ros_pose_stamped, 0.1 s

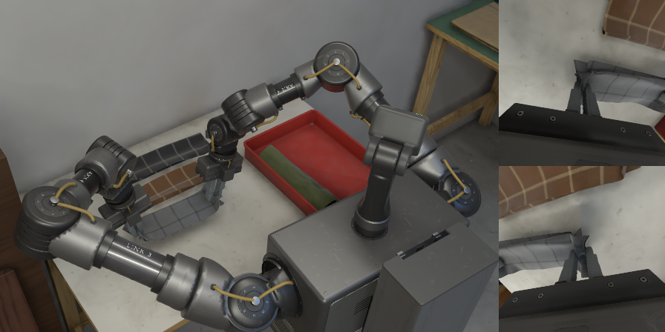R 506 78 61, -1 19 -98, 5 -98 -19, 17. L 494 300 61, 1 -19 -98, 5 -98 19, 6. Base. Camera -452 617 1212, 60 -40 -69, -53 -85 3
right_pose: {position: {x: 0.5056, y: 0.0782, z: 0.0606}, orientation: {x: -0.995, y: -0.026, z: 0.002, w: 0.095}}
right_gripper: {position: 0.0173}
left_pose: {position: {x: 0.4935, y: 0.3004, z: 0.0606}, orientation: {x: 0.995, y: 0.026, z: 0.004, w: 0.096}}
left_gripper: {position: 0.0060}
base: {forward: 0.0000, left: 0.0000, turn_left: 0.000}

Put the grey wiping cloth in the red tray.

right_pose: {position: {x: 0.5054, y: 0.0774, z: 0.0644}, orientation: {x: -0.995, y: -0.017, z: 0.002, w: 0.095}}
right_gripper: {position: 0.0149}
left_pose: {position: {x: 0.4969, y: 0.3005, z: 0.0644}, orientation: {x: 0.995, y: 0.017, z: 0.003, w: 0.096}}
left_gripper: {position: 0.0061}
